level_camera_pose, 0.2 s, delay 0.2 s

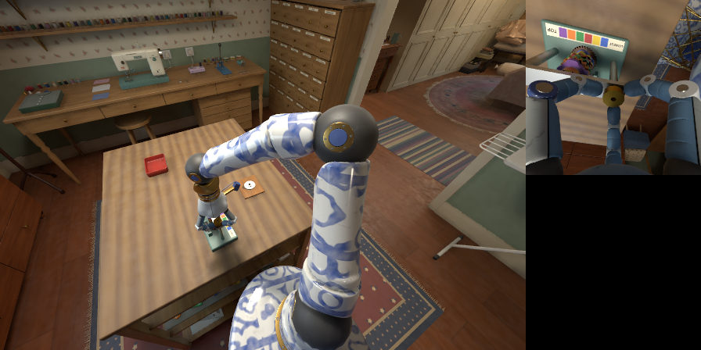R -148 584 348, 0 100 0, 22 0 -98, 30, tips 0 -23 132, 20 12 133, -20 12 132. Base. Camera 719, 0 72 70, 100 0 0
R463646337500600500522500402030t500500500i500500500m500500500 B500500500

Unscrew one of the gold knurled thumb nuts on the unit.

R463646337500600500432500426031t500501500i501500500m499500501
